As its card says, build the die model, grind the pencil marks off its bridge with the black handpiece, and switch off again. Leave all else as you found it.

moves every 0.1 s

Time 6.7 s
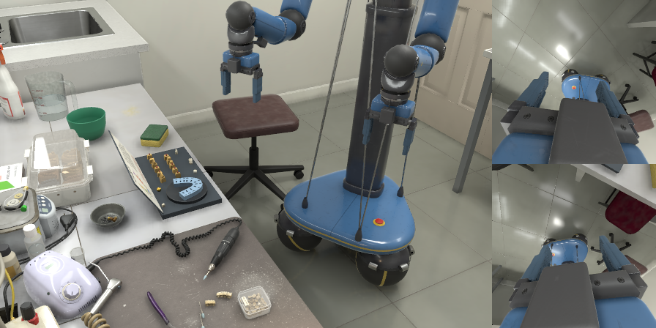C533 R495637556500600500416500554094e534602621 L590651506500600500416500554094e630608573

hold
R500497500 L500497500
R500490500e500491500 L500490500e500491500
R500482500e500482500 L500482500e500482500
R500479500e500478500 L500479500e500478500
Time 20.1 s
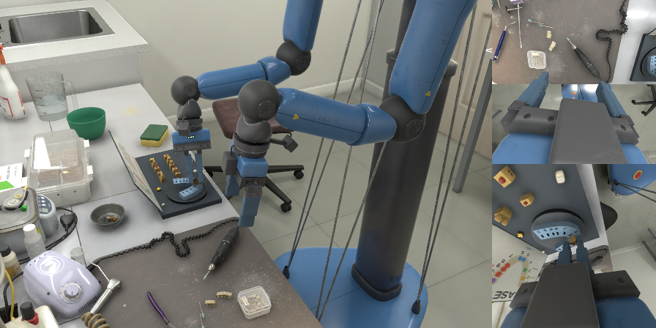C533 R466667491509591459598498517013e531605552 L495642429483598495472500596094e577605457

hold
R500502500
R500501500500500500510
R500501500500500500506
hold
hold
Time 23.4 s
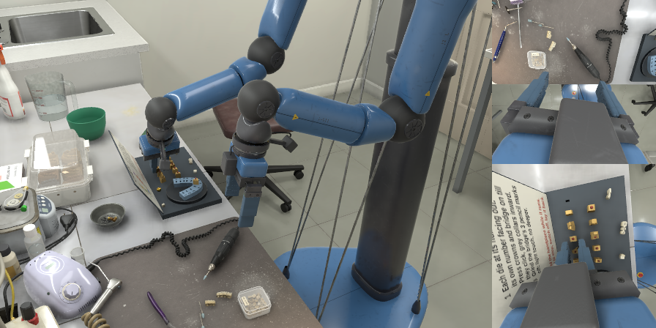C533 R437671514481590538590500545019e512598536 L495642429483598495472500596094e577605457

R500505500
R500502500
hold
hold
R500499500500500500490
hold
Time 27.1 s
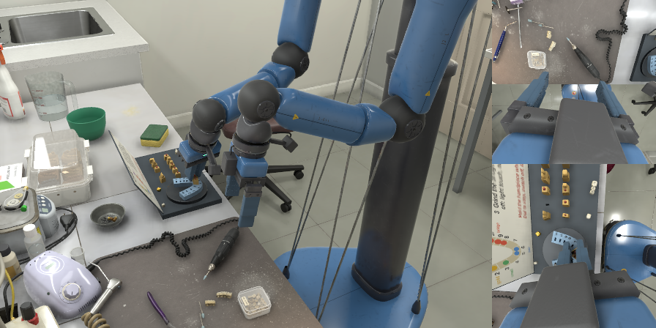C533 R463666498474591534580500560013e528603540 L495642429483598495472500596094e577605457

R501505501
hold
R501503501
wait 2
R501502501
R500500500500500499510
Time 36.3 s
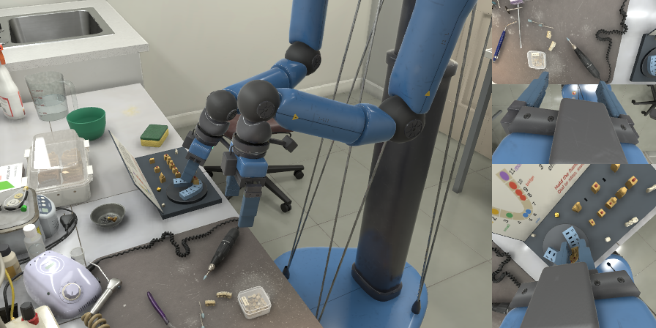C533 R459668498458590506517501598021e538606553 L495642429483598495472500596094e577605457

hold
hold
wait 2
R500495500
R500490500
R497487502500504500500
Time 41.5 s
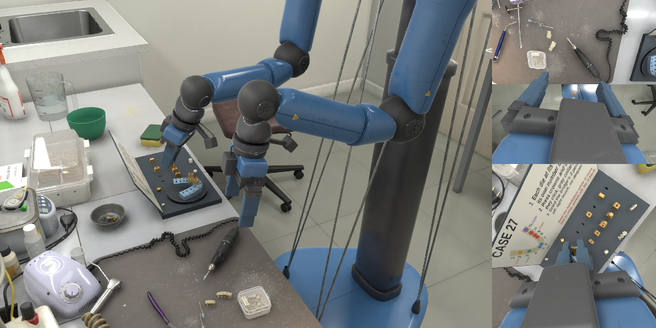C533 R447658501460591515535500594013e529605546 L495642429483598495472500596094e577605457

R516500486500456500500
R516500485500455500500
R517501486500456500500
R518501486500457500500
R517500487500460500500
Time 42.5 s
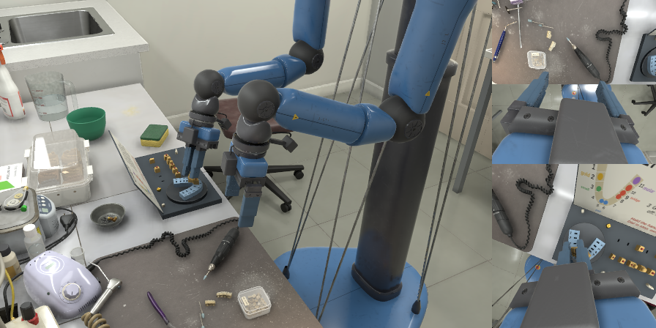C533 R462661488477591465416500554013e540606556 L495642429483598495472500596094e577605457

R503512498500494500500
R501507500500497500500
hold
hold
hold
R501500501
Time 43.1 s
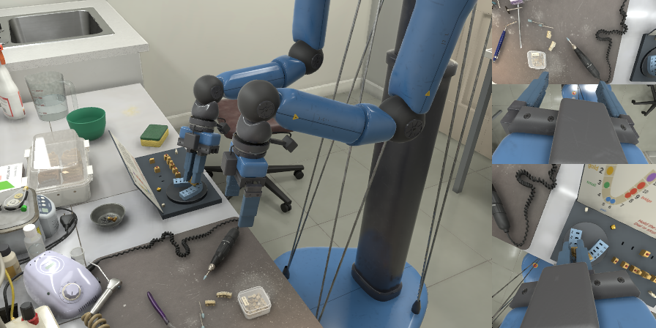C533 R463665488479591463413500549013e540606556 L495642429483598495472500596094e577605457

R501501502499499500500
R500501502
R500502502499499499500
R501503502499499499500
R500503501
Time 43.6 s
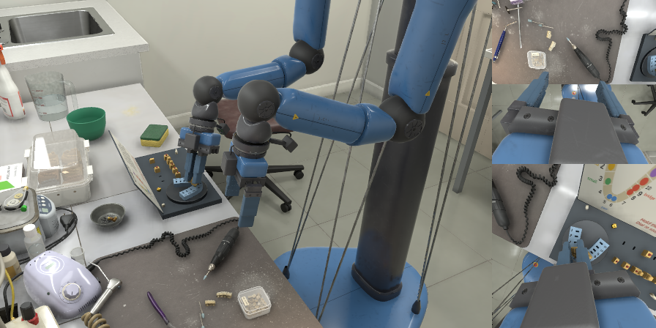C533 R464666489481590461412501547013e541606557 L495642429483598495472500596094e577605457

R500504501
R501505501
R501506501
R501505501
R501504501
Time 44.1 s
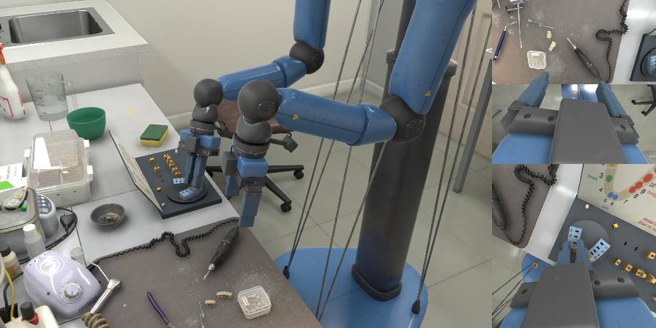C533 R463667489480590461412501547013e541606557 L495642429483598495472500596094e577605457

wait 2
R501504501
R501504502
R502506502
R502507502
R502508502
R502509503
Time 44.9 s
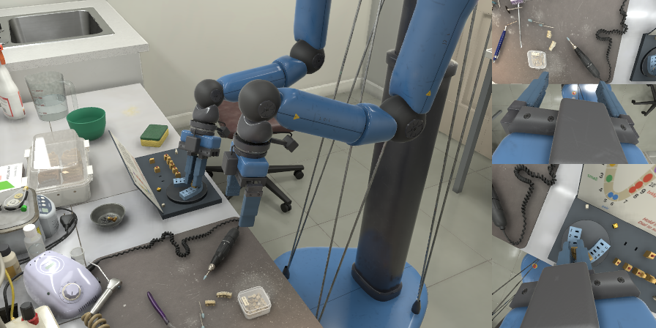C533 R463668489480590460412501547013e541606557 L495642429483598495472500596094e577605457

hold
hold
R501505501
R501501500501500499510
R501500500501500499506
hold
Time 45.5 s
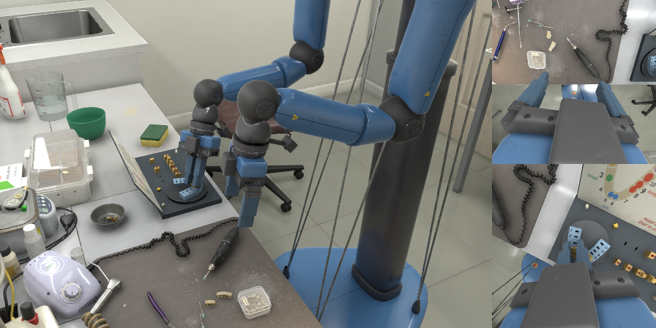C533 R463668489480590461412501547013e541607557 L494642429483598495472500596094e577605457

hold
hold
hold
hold
R499500500
hold
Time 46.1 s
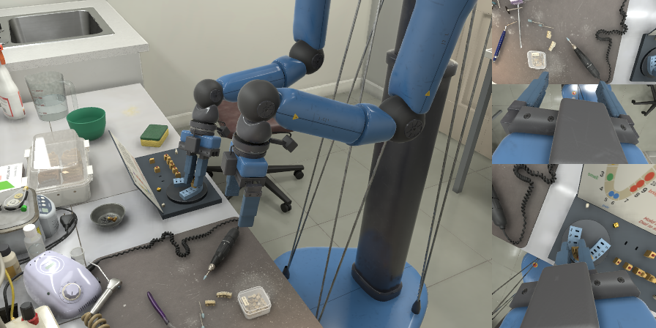C533 R464668489481590461412501547019e541606557 L495642429483598495472500596094e577605457

hold
hold
R500495500
R500490500500499500500
R499487503500496500500
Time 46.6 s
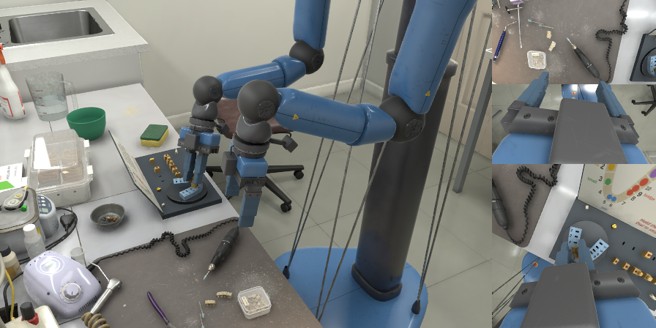C533 R463665489481590461411501546019e541606557 L495642429483598495472500596094e577605457

R496487506500491500500
R492490512500481500500
R488495519500472500500
R485498523501468500500
R485499523501466500500
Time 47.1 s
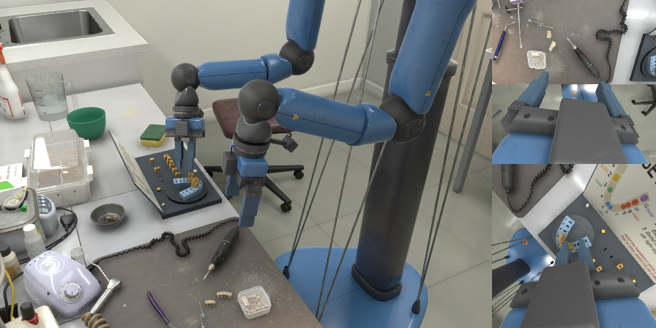C533 R457661498500590457400501502019e533606554 L495642429483598495472500596094e577605457

R486502523501467501500
R487504521500470501500
R491508516500477500500
R494513511501486500500
R497512506501493501500
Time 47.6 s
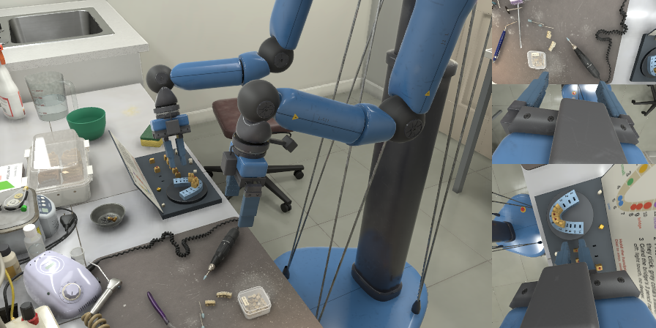C533 R452665507517590461408500461019e519603551 L495642429483598495472500596094e577605457

R499508502
R500503500
R500500500500500500500
R500500500
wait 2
R501504500
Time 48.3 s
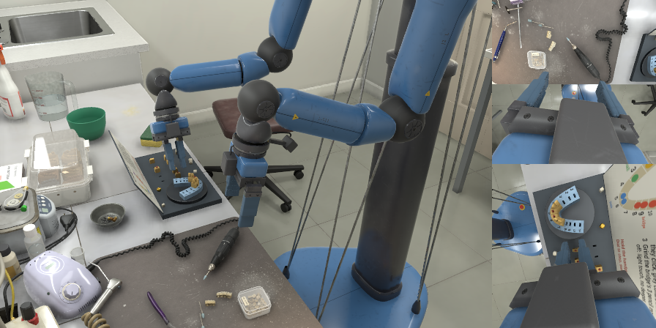C533 R452667507517591461409500459019e518603551 L495642429483598495472500596094e577605457

R501508500
R500511500
R499511500
R500509500
R500505500
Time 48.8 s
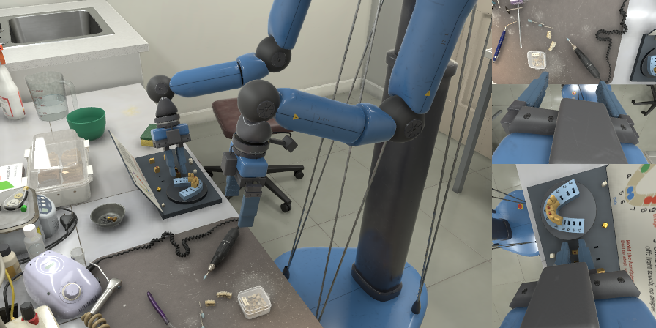C533 R452672507517591461409500459019e517603551 L495642429483598495472500596094e577605457

R500502500
hold
hold
R501500500500500500490
hold
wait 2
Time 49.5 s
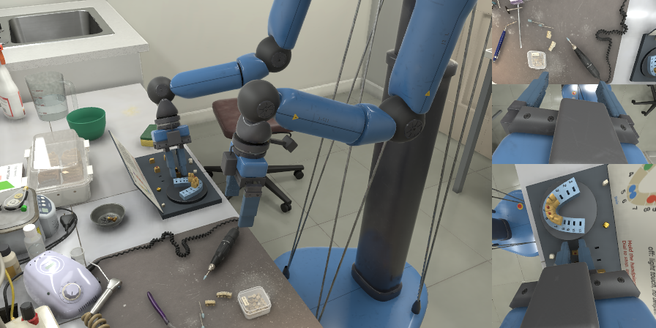C533 R452673507517591461409500459019e517603551 L495642429483598495472500596094e577605457

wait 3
R500500500500500500495
hold
hold
R500493500
R500486500
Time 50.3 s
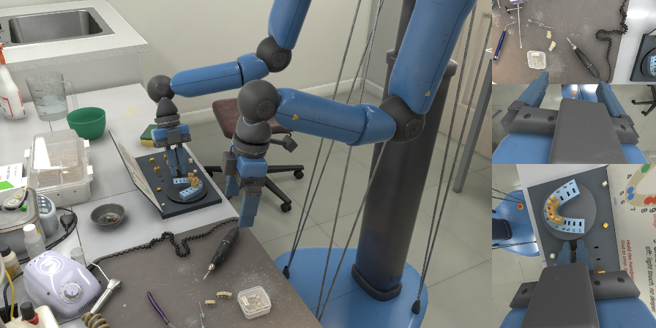C533 R452672507517591461409500459013e518603551 L495642429483598495472500596094e577605457

R500480501
R500477500
R500476498500505500500
R501478497500511500500
R501485495500521500500
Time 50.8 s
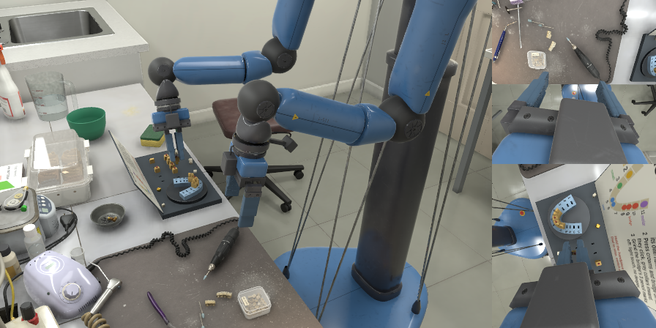C533 R452660507513591460406500467013e521604552 L495642429483598495472500596094e577605457

R501492492500530500500
R501496491500537500500
R501499491500542500500
R501500491499544500500
R501500491499545501500
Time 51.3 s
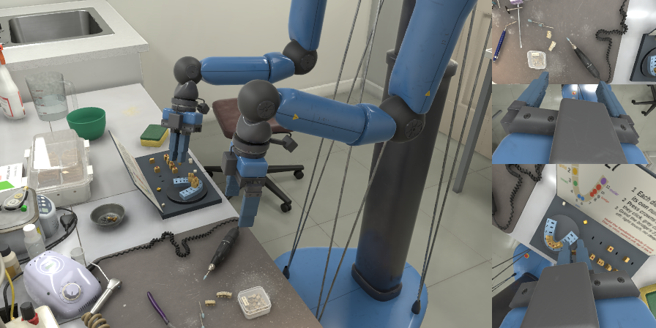C533 R453658502481591462411500545013e536606555 L495642429483598495472500596094e577605457

R502500492500544501500
R502500493500543500500
R502500495499541500500
R503500495499539500500
R503502496500534500500
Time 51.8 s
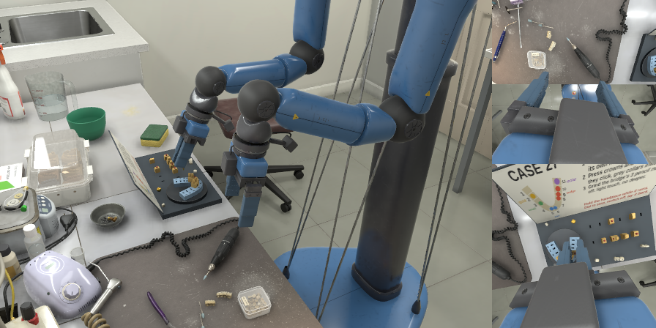C533 R454658498459590486467500595013e541606556 L495642429483598495472500596094e577605457

R502504497500528500500
R502509498500520500500
R502514499500513499500
R501513499499507499500
R501509500499503500500
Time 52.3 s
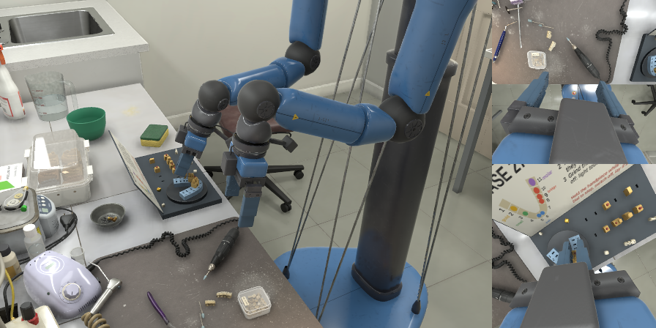C533 R455664497458591498495500600013e538606553 L495642429483598495472500596094e577605457

hold
hold
R500500500
hold
hold
R501500500501498500500
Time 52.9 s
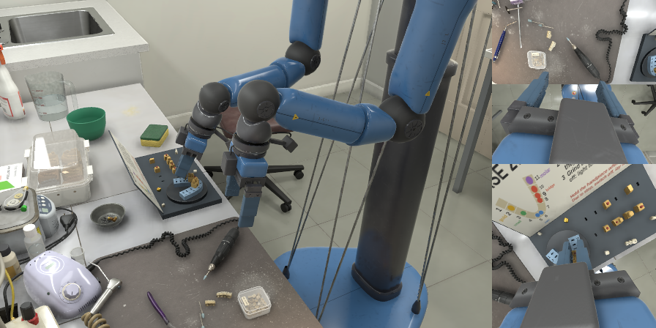C533 R455665497458591498495500600013e538606553 L495642429483598495472500596094e577605457

R501501500501496500500
R502501499500496500500
R502501499500496500500
R502502500500497500500
R501504500
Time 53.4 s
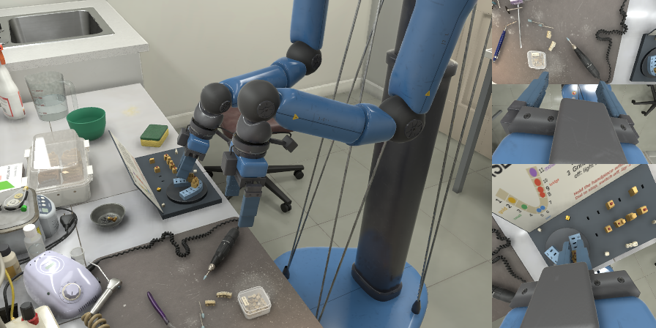C533 R456665497458591496489499599013e538606554 L495642429483598495472500596094e577605457

R500505500
R500506500
R500506501
R501507501
R501507501
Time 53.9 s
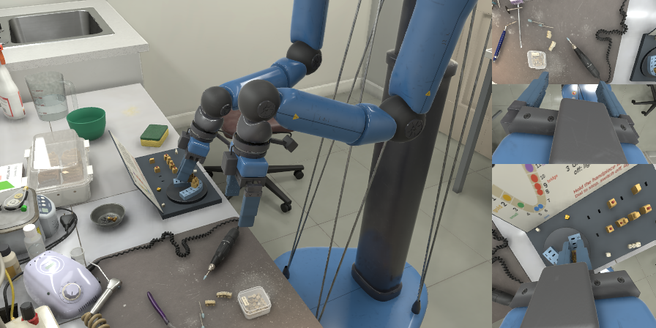C533 R456668497457590495489500599013e538606554 L495642429483598495472500596094e577605457

R502508501
hold
hold
R502509502
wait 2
R501505501
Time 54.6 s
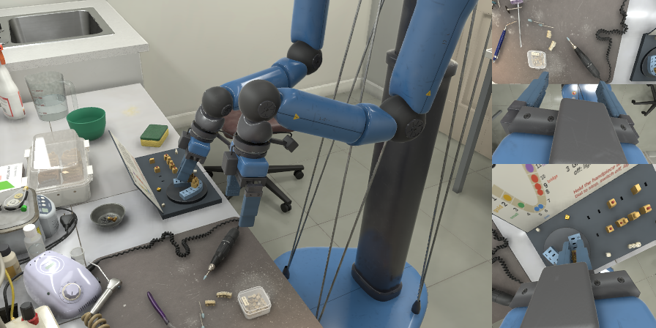C533 R456668497457590495489500599013e539606554 L495642429483598495472500596094e577605457

R501501500501499499510
R500500500501499499506
hold
hold
hold
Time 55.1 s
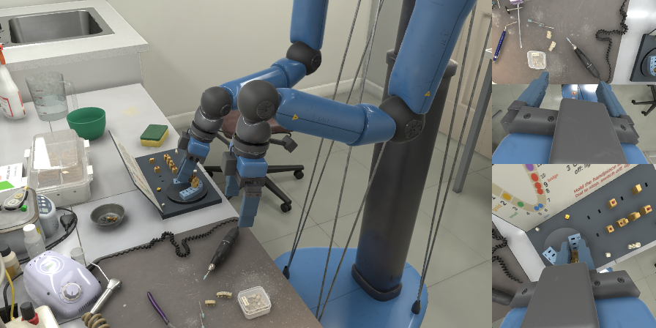C533 R456668497458590496488499599019e538606554 L495642429483598495472500596094e577605457

hold
hold
hold
hold
R501495500
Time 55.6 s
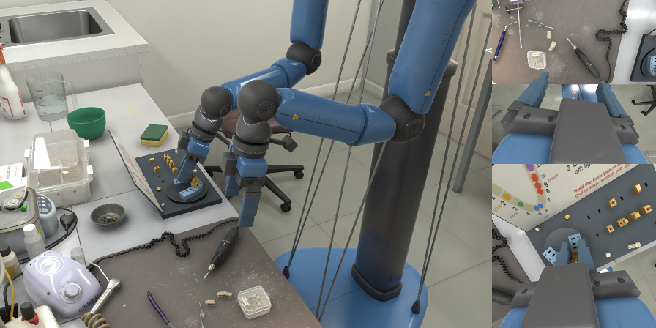C533 R456668497458591496488499599019e538606554 L495642429483598495472500596094e577605457

R500490500500501500500
R499487503500504500500
R497487506500508500500
R493491514500518500500
R489494522500529500500
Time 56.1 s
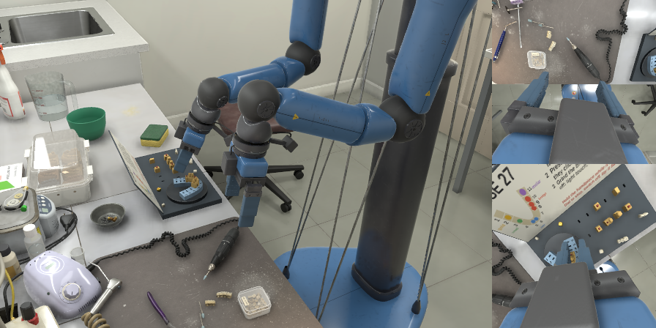C533 R454662502458591505509499600019e538606553 L495642429483598495472500596094e577605457

R487497527500535500500
R486499529500538500500
R487500530500539500500
R488500529500539501500
R490501525500535501500
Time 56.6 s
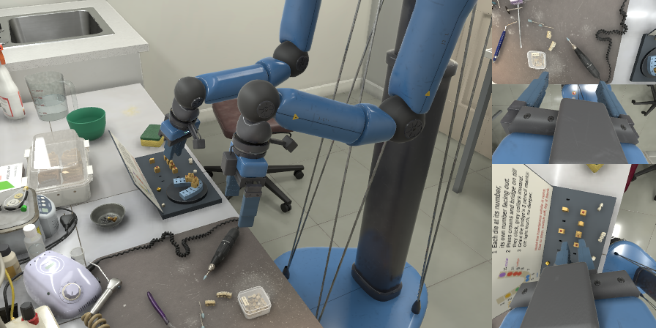C533 R447662516469591529568500573019e529605547 L495642429483598495472500596094e577605457

R492504522500530500500
R494509516500522500500
R497513510500514500500
R499511504500507500500
R500507501
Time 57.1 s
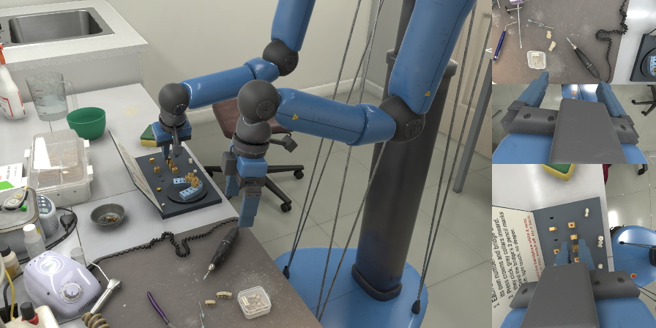C533 R444667524482591538590500544019e522603544 L495642429483598495472500596094e577605457

hold
R500500500
hold
hold
R500504500
R500509500
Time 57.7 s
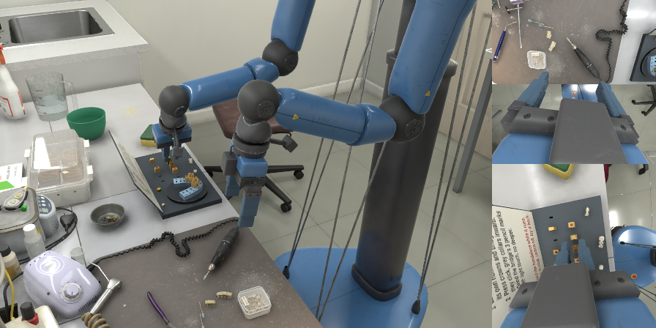C533 R444669524482591538590500544019e521603544 L495642429483598495472500596094e577605457

R500511500
R500511500
R500509500
R500505500
R500502500
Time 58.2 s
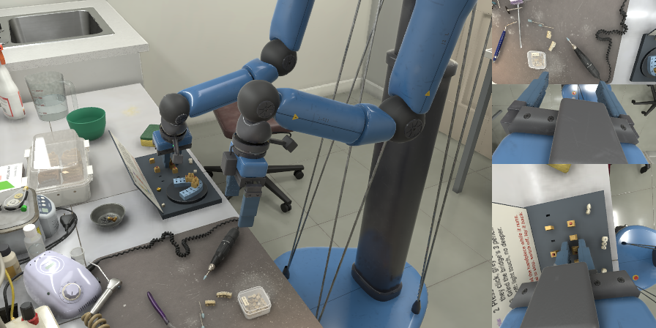C533 R444673524482591538590500544019e520603544 L495642429483598495472500596094e577605457

hold
hold
R500500500500500500490
hold
hold
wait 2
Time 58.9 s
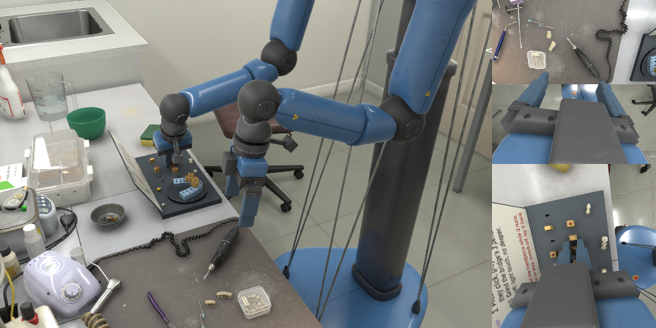C533 R444673524482591538590500544013e520603544 L495642429483598495472500596094e577605457

R500500500
hold
R500500500500500500496
R500499500500500500504
hold
R500500500
R500499500
R500494500
R500487500
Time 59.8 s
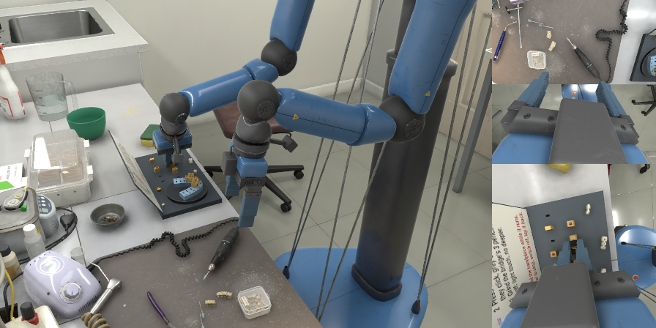C533 R444673524482591538590500544013e521603544 L495642429483598495472500596094e577605457

R500480500
R501476500500499500500
R501476497500495500500
R502478493501489500500
R505485487501480500500
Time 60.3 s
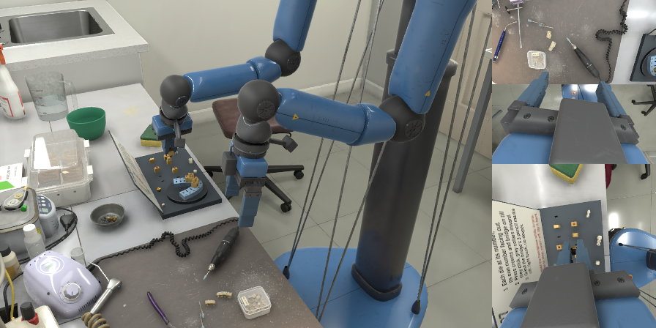C533 R444660522478591536586500552013e524604545 L495642429483598495472500596094e577605457

R508492480500471500500
R510496475500463500500
R511499471500458500500
R512500470500456500500
R512500470499456499500
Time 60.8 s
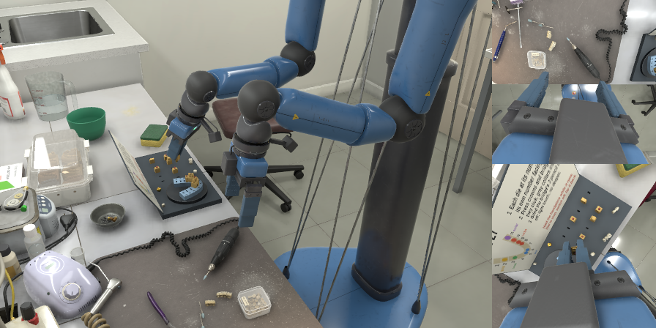C533 R449658510461590517540499592013e535606551 L495642429483598495472500596094e577605457

R512500470499456499500
R513501470500456500500
R514501471500458500500
R513500473500461500500
R511502478500467500500
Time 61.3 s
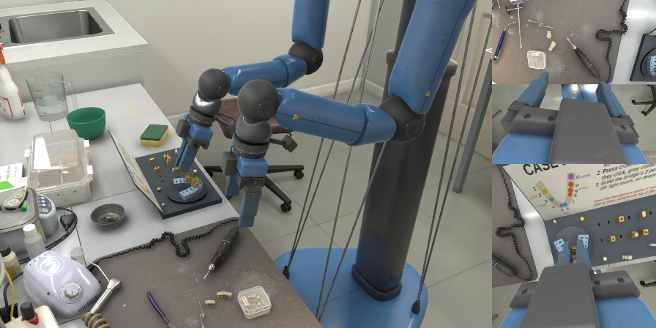C533 R457658493461591483460500592013e540606556 L495642429483598495472500596094e577605457

R509505483500474500500
R507510488500481500500
R504514492500488500500
R502513496500494500500
R501508499500497500500
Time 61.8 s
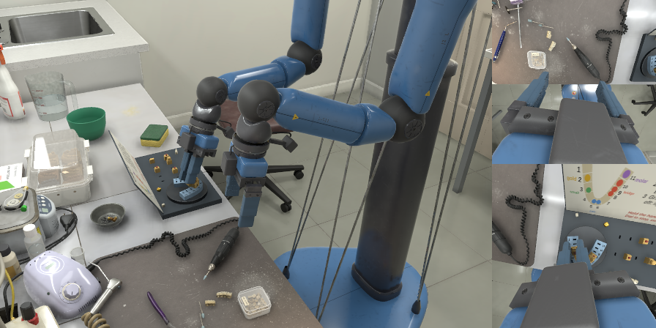C533 R460663486470591470428499570013e539606555 L495642429483598495472500596094e577605457

hold
hold
R500500500
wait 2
R501500501
hold
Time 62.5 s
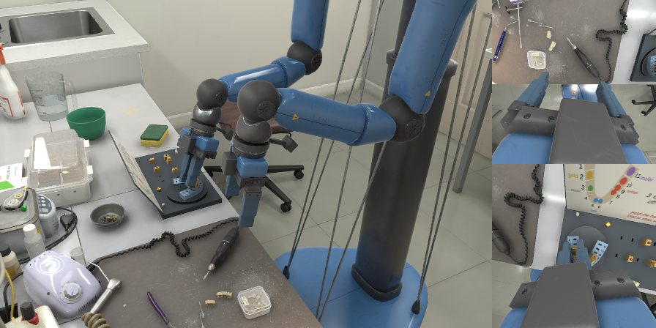C533 R461665486471591470427499568013e539606555 L495642429483598495472500596094e577605457

R501501502500500501500
R501502502
R501503501
R501504500500500500490
R500505500
